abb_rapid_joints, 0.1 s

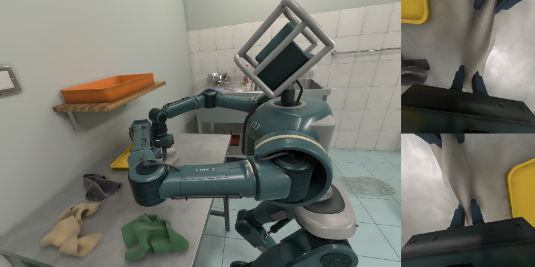R joints 97 18 -94 79 91 -86 -28, 537 -50 876, 11 1 -99, 99 -1 11, 15. L joints 93 20 -88 80 87 -90 -31, 539 69 876, 11 -1 -99, -99 1 -11, 18. Torso joints 271. Base. Camera 121 606 1330, 28 -86 -42, -96 -26 -10
T_ROB_R: MoveAbsJ [96.9,17.6,-93.6,78.6,91.4,-86.1,-28.3], vmax, fine, tool0;
T_ROB_R: g_MoveTo 15.2;
T_ROB_L: MoveAbsJ [92.9,20.3,-87.6,79.6,86.9,-90.3,-31.2], vmax, fine, tool0;
T_ROB_L: g_MoveTo 18.4;
Set_torso [271.2];
Set_base [0.0,0.0,0.0];

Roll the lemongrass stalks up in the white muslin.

T_ROB_R: MoveAbsJ [95.8,15.6,-93.2,72.4,93.3,-87.6,-32.5], vmax, fine, tool0;
T_ROB_R: g_MoveTo 11.3;
T_ROB_L: MoveAbsJ [92.2,17.7,-87.5,72.9,88.5,-91.7,-35.3], vmax, fine, tool0;
T_ROB_L: g_MoveTo 14.8;
Set_base [0.0,0.1,0.0];
